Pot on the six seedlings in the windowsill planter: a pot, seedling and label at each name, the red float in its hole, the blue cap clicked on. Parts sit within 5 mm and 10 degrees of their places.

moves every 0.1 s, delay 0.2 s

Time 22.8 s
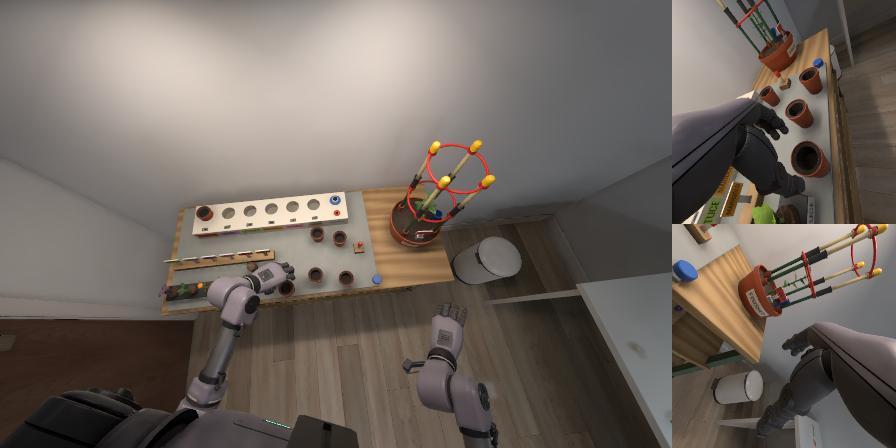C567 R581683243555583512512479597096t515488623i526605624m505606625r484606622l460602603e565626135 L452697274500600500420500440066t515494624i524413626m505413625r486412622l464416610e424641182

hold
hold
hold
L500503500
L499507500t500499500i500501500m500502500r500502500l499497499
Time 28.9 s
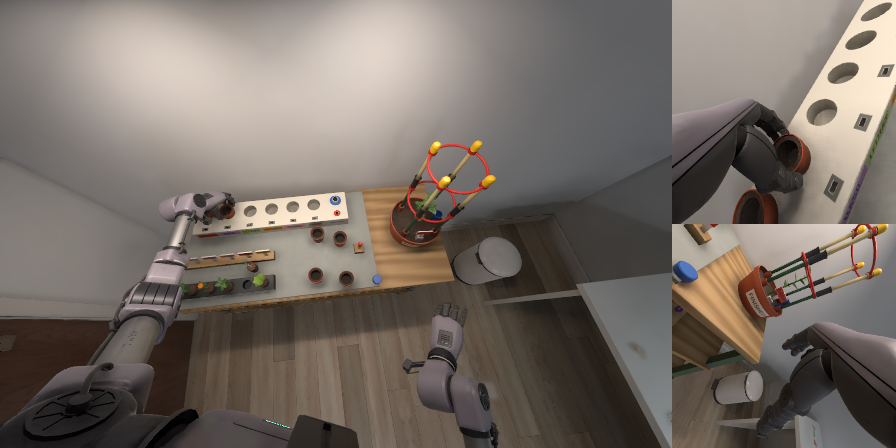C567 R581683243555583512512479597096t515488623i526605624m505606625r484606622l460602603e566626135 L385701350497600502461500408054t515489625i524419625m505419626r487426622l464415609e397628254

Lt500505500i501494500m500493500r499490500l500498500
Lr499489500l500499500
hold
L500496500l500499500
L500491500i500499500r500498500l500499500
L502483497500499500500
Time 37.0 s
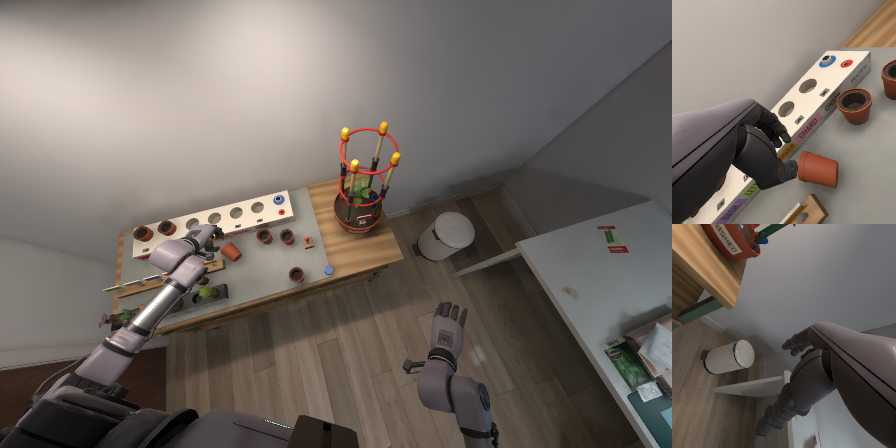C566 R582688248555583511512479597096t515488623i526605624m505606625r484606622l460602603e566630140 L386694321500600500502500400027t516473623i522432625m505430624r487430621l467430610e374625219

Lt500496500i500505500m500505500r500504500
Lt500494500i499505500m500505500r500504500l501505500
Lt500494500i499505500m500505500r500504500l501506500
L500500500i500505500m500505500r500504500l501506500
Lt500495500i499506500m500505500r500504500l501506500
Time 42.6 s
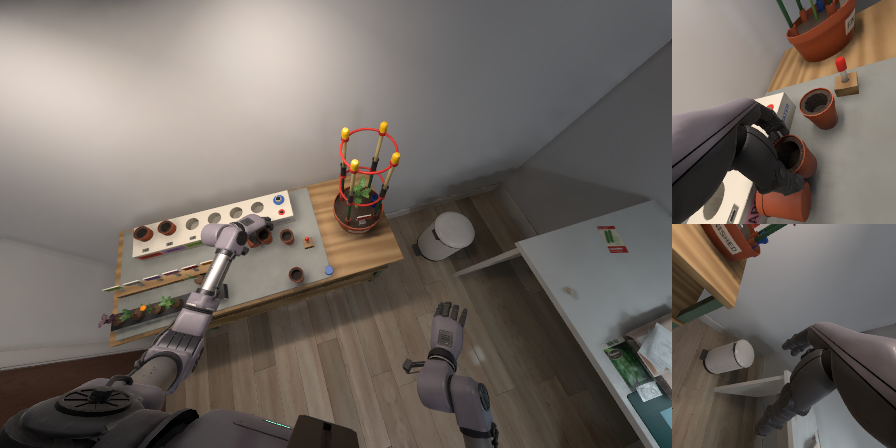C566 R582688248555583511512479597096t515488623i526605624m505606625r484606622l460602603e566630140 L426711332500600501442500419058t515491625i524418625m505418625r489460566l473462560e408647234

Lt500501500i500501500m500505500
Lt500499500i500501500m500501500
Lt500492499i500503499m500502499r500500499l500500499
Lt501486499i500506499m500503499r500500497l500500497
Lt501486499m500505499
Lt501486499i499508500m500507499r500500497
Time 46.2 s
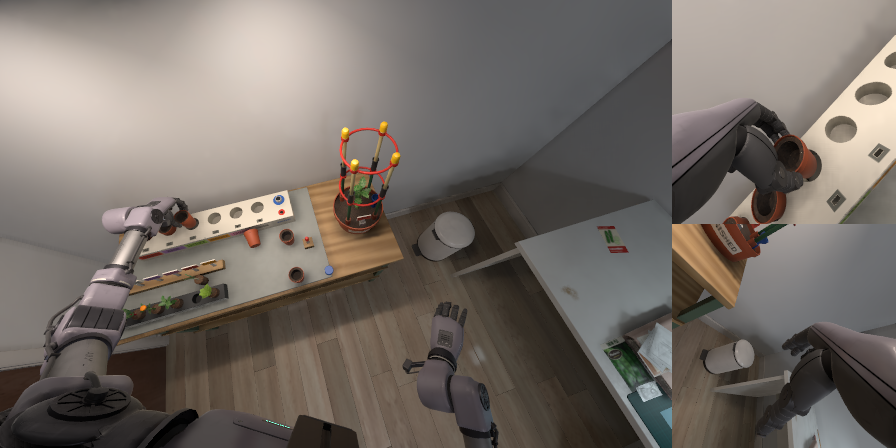C566 R582688248555583511512479597096t515488623i526605624m505606625r484606622l460602603e566630140 L351695344498600500502500400051t515489625i523423625m505423625r488458555l472460551e377623247

L500502501
L500505501
L500513501501500500500
L500520501
L500523500
L500520501t501489499i500506499m500505499
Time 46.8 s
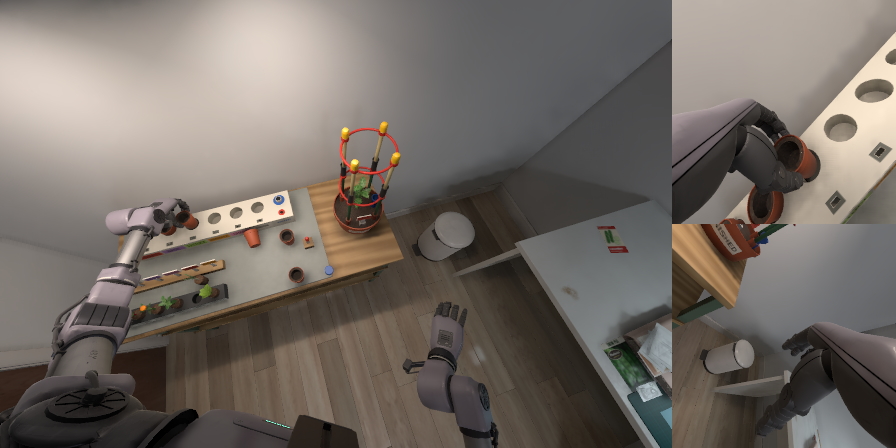C566 R582688248555583511512479597096t515488623i526605624m505606625r484606622l460602603e566630140 L350700344498600501502501400051t515489625i523423625m505423625r488458555l472460551e380625249

L500513500t500496500i500502500m500502500
L500506500t500501500i500499500m500499500
hold
L499500500t500501500i500499500m500499500
Li500499500m500499500
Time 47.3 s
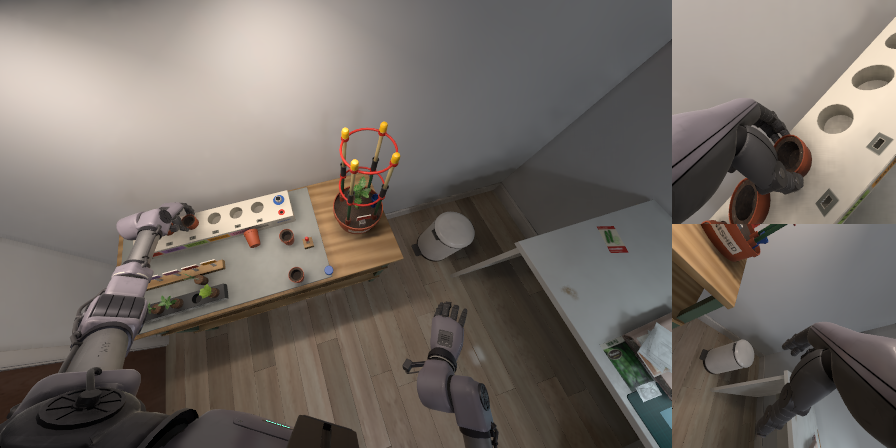C566 R582688248555583511512479597096t515488623i526605624m505606625r484606622l460602603e566630140 L350705345498600501502501400054t515490625i523421626m505422625r488458555l472460551e384626253

Lt500503500i500497500m500497500
Lt500506500i501492500m500492500r500501503l500501502
Lt500505500m500492500r500502506l500501504
Lt500502500r500503506l500501505
L500498500i500498500m500497500r500501506l500501505
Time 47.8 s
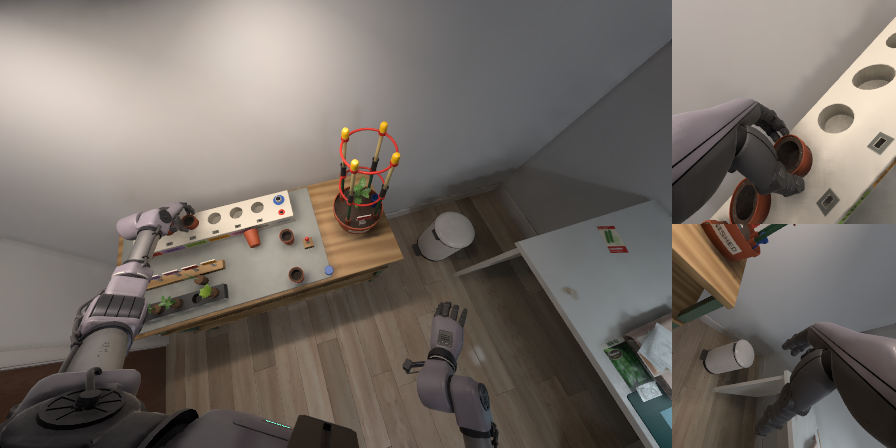C566 R582688248555583511512479597096t515488623i526605624m505606625r484606622l460602603e566630140 L350705345498600501502501400066t515495625i524414626m505414626r488459558l473461553e384626253

L500493500r500500505l500501504
L502485499500501500500i500499500l500501503
L507477498500504500500
L516475496500508500500l500500501
L526482494501514501500
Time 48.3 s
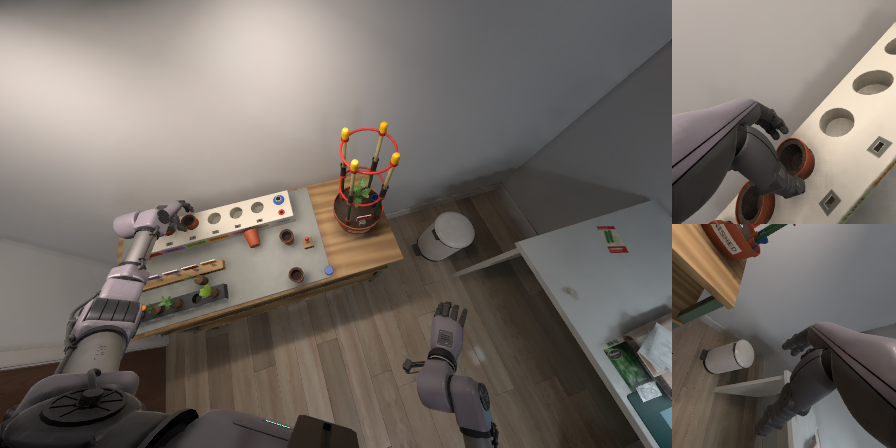C566 R582688248555583511512479597096t515488623i526605624m505606625r484606622l460602603e566630140 L352700344498600501500501400068t515495625i524412626m505412626r489460566l473463559e380625248

L534491492501518501500
L537499491501519501500
L537503491501520502500
L536506491501520502500
L537507492501520501500
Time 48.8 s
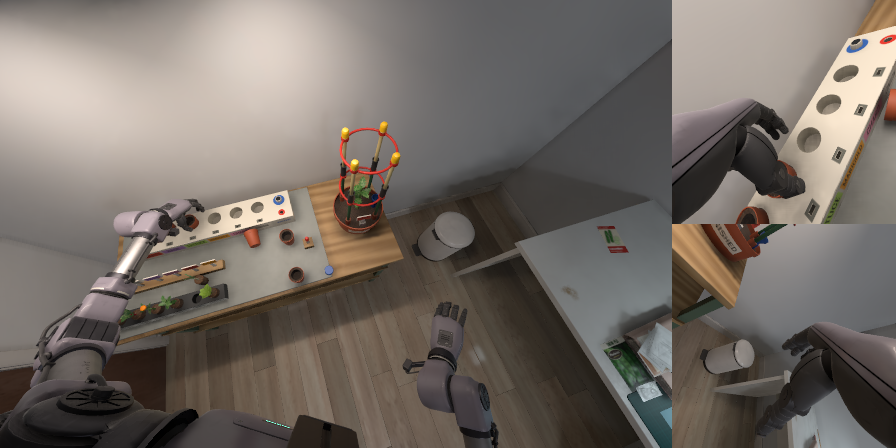C566 R582688248555583511512479597096t515488623i526605624m505606625r484606622l460602603e566630140 L368695341495600504471502404068t515495625i524412626m505412626r489460566l473462559e375623240

L537508492501519501500
L537508491501520501500
L537508491501520501500
L536507492502520501500
L537507492501519502500
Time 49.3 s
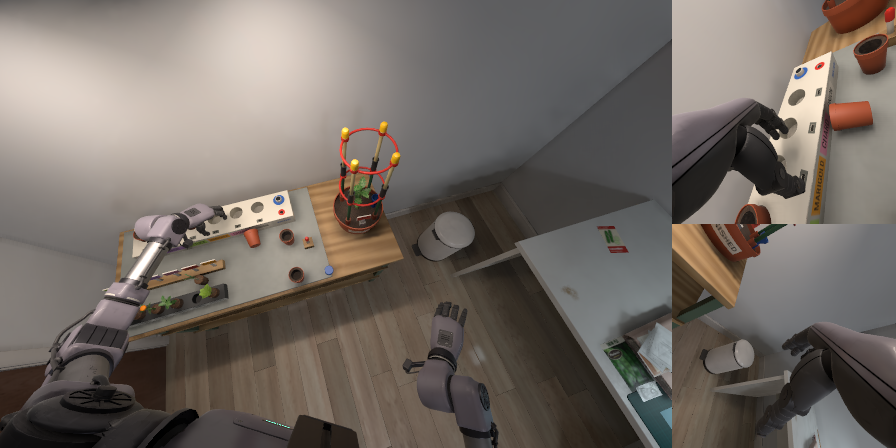C566 R582688248555583511512479597096t515488623i526605624m505606625r484606622l460602603e566630140 L386699336494600508439503420068t515495625i524412626m505412626r489460566l473462559e379628237

L536507491501519502500
L537507491501520502500
L534506492501519501500
L531506493501517501500
L526505494501514501500
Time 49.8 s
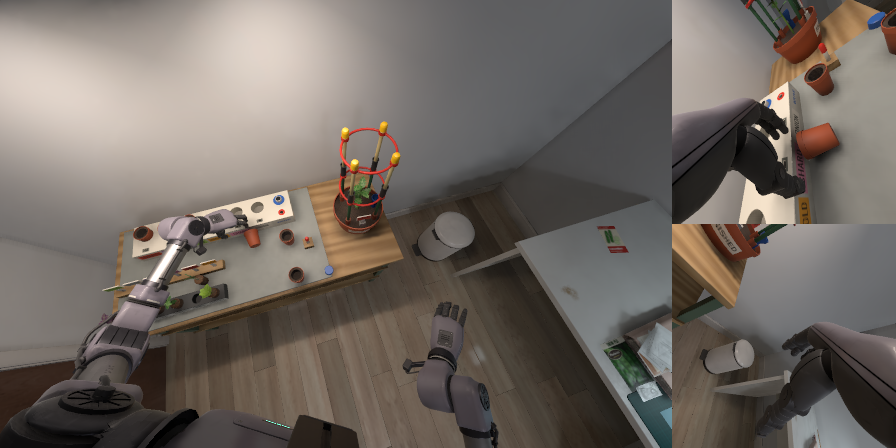C566 R582688248555583511512479597096t515488623i526605624m505606625r484606622l460602603e565630140 L405703332494599512416502446068t515495625i524412626m505412626r489460566l473462559e386634237

L519504495500510501500
L511502498500506500500
hold
L500500500
hold
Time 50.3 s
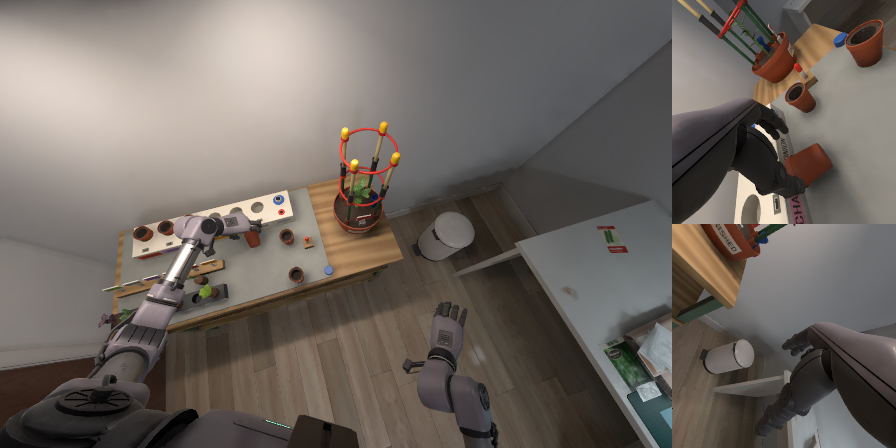C566 R582688248555583511512479597096t515488623i526605624m505606625r484606622l460602603e566630140 L413704330496599514408502460068t515495625i524412626m505412626r489460566l473462559e391638238

hold
L499504499501500501500
L497508498502501502500
L498511498
L499511499
L500514501
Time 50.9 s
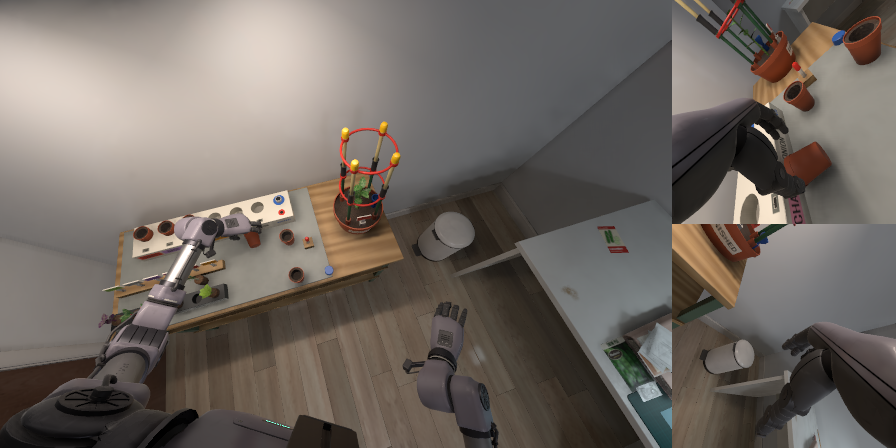C566 R582688248555583511512479597096t515488623i526605624m505606625r484606622l460602603e566630140 L413707330494599516408501461068t515495625i524412626m505412626r489460566l473462559e392638237

L500518500
L500520500
L501520500
L500516500
L500513500
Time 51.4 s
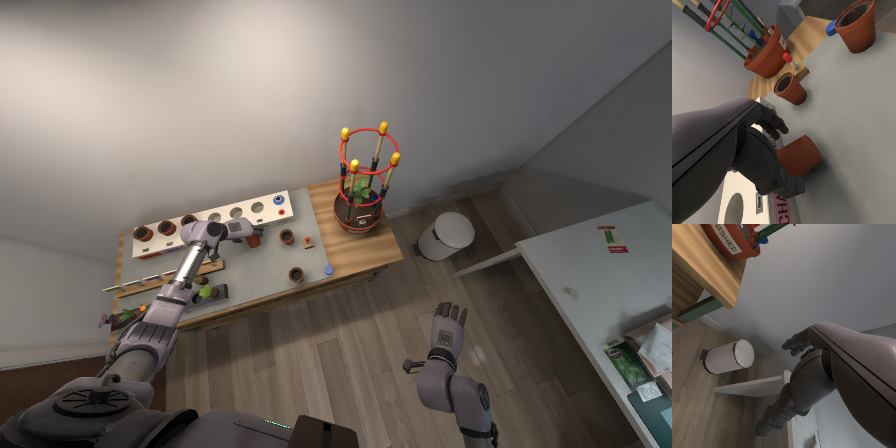C566 R582688248555583511512479597096t515488623i526605624m505606625r484606622l460602603e566630140 L413715330494599516408501461068t515495625i524412626m505412626r489460566l473462559e397641240

L500507500
hold
hold
Li500501500m500502500
Lt500496500i500504500m500505500
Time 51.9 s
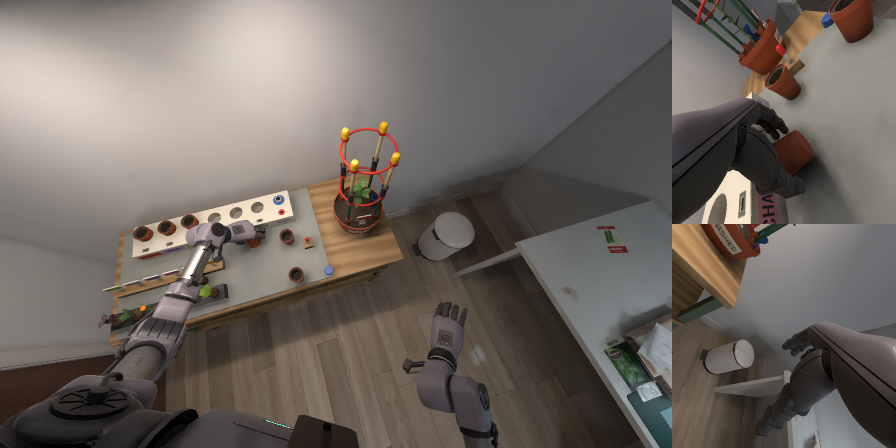C566 R582688248555583511512479597096t515488623i526605624m505606625r484606622l460602603e566630140 L413719330494599516408501461068t515495625i524412626m505412626r489460566l473462559e399641241

hold
Li500504500m500505500
Lt500497500i500504500m500505500
Lt500497500i500504500m500505500
Lt500497500i500505500m500505500
Lt500496500i500505500m500506500
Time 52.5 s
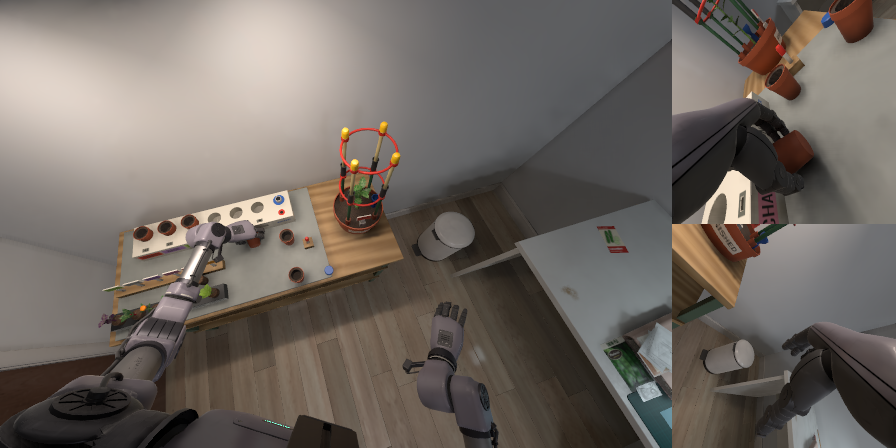C566 R582688248555583511512479597096t515488623i526605624m505606625r484606622l460602603e566630140 L413719330494599516408501461056t515490625i524418626m505420626r489460566l473462559e399641241

Lt500496500i500505500m500506500
Lt500496500i499505500m500506500
Lt500501500i499505500m500501500
Li499506500
Li499506500
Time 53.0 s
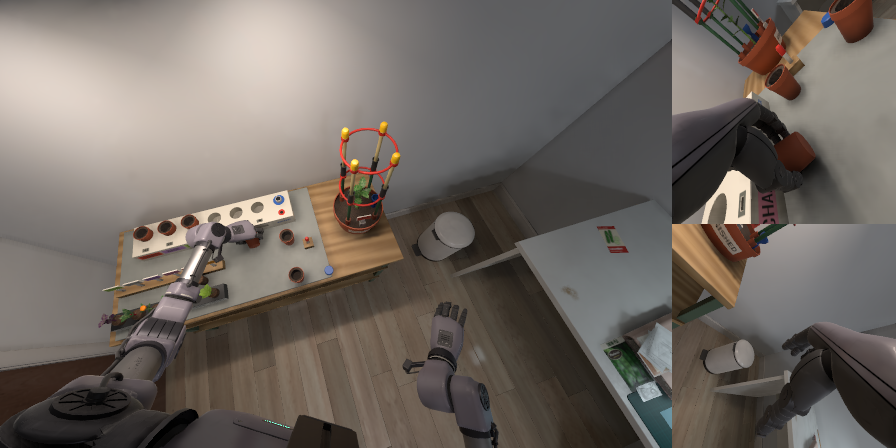C566 R582688248555583511512479597096t515488623i526605624m505606625r484606622l460602603e566630140 L413719330494599516408501461047t515488625i523426626m505426626r489460566l473462559e399641241

Lt500494500i500502500m500504499
Lt501486499i500503499m500507498r500500498l500500498
Lt501479497i500506498m500509497r500500497
Li499508498l500500497
Lt501480497i499510498m500510497r500500497
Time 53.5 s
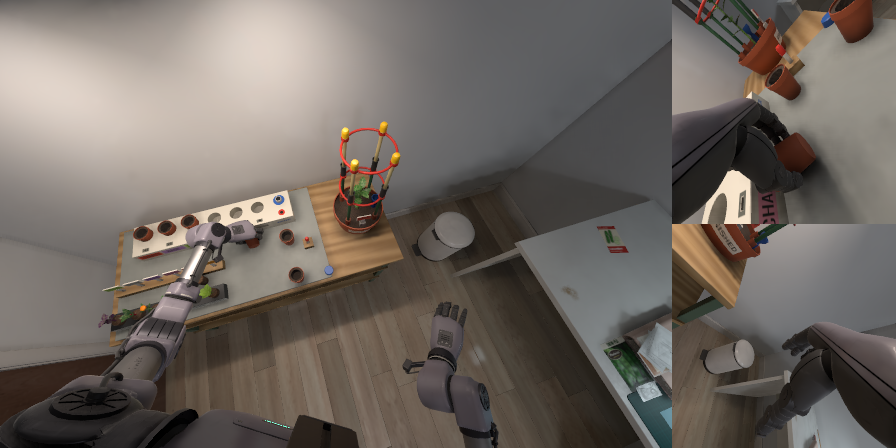C566 R582688248555583511512479597096t515488623i526605624m505606625r484606622l460602603e566630140 L413719330494599516408501461044t515487625i523428626m505427625r489460564l473462558e399641241

Lt501481497m500511497r500500497l500500498
Ll500500498
Lr500500497l500500498
L500499500
L500495500r500499497l500499498
L500491500
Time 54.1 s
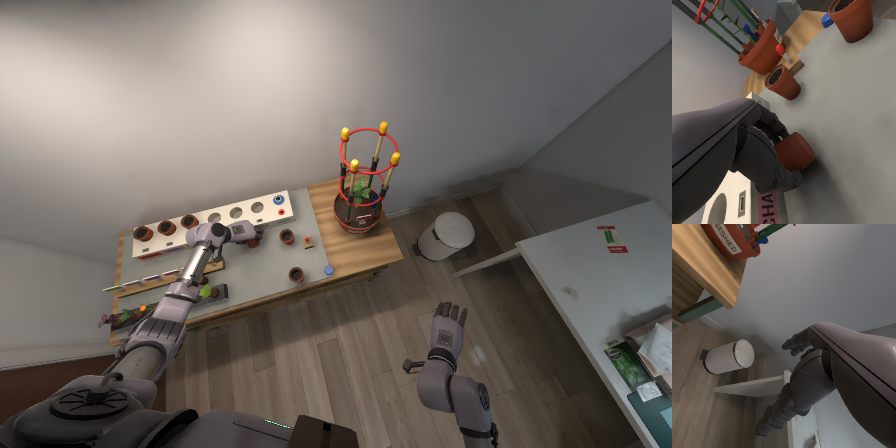C566 R582688248555583511512479597096t515488623i526605624m505606625r484606622l460602603e566630140 L413719330494599516408501461044t515487624i523428625m505427625r489460559l473462554e399641241

L499488500
L500486500r500499499l500499498
L500487500
L500489500
hold
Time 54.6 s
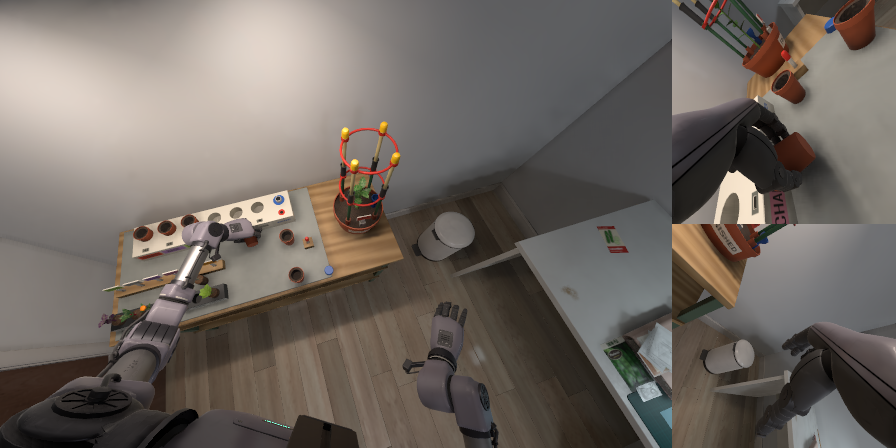C566 R582688248555583511512479597096t515488623i526605624m505606625r484606622l460602603e566630140 L413714330494599516408501461044t515487624i523428625m505427625r488458556l472461551e396640239

L500497500
hold
hold
L500500499500499500500
L501500498500497500500
L502500495500494500500
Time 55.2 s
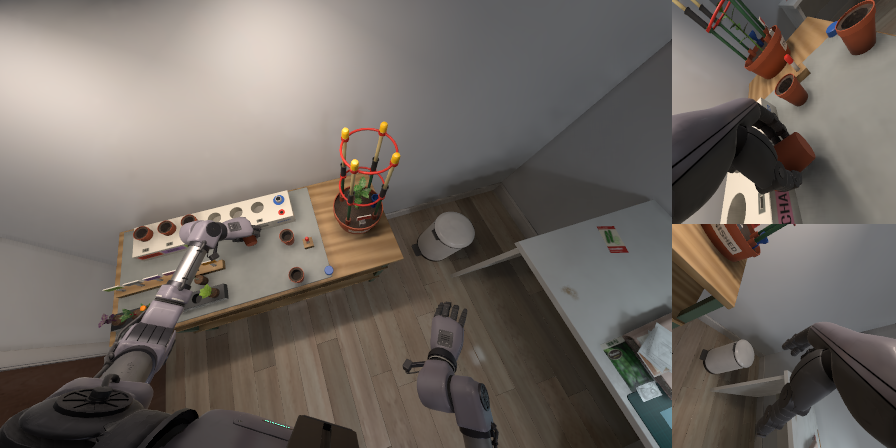C566 R582688248555583511512479597096t515488623i526605624m505606625r484606622l460602603e566630140 L413712329494599516408501460044t515487624i523428625m505427625r488458556l472461551e395640238

L503500492500492500500
L503501488500489500500
L503501485500486500500
L504500483501483500500
L505500482501481500500
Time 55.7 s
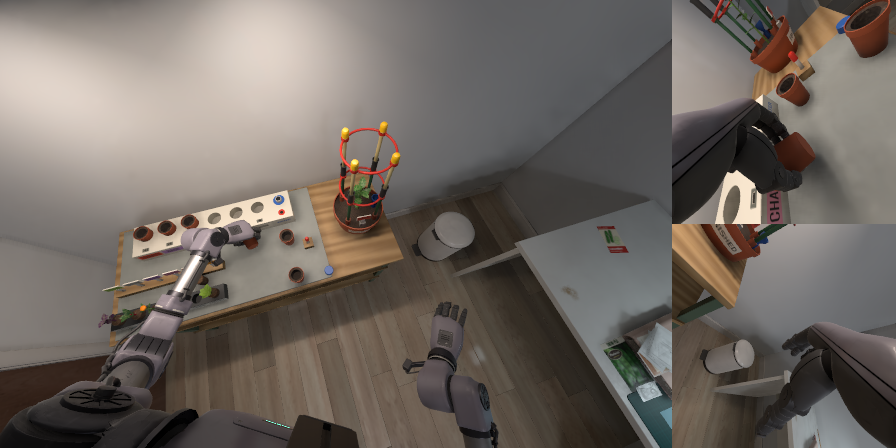C566 R582688248555583511512479597096t515488623i526605624m505606625r484606622l460602603e566630140 L414712325491599515416501446044t515487624i523428625m505427625r488458556l472461551e394641230

L506502482500481500500
L506503482500481500500
L506504484500482500500
L504507485500484500500
L504511488500487500500
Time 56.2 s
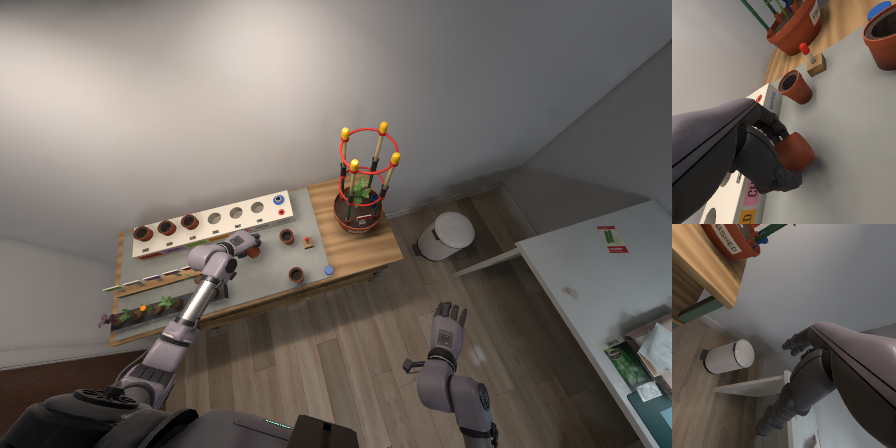C566 R582688248555583511512479597096t515488623i526605624m505606625r484606622l460602603e566630140 L416713316487599511438501421044t515487624i523428625m505427625r488458556l472461551e399644215

L503514490500491500500
L502513495500495500500
L500510498t501485498i499507498m500508498r500499500l500499500
L499506500t500495500i500502500m500503500
Lt500501500i500499500m500499500r500501500l500501500
